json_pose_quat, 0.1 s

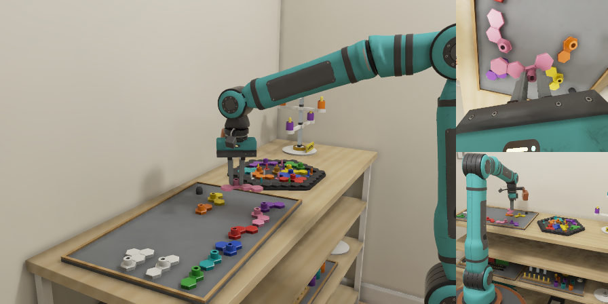R 639 -136 100, 0 0 -100, 97 23 0, 18. Camera 433 1058 511, 18 -95 -26, -98 -19 0
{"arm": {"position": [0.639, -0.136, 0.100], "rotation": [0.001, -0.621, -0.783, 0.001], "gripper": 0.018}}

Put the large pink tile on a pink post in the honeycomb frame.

{"arm": {"position": [0.632, -0.160, 0.100], "rotation": [0.001, -0.691, -0.723, 0.001], "gripper": 0.000}}
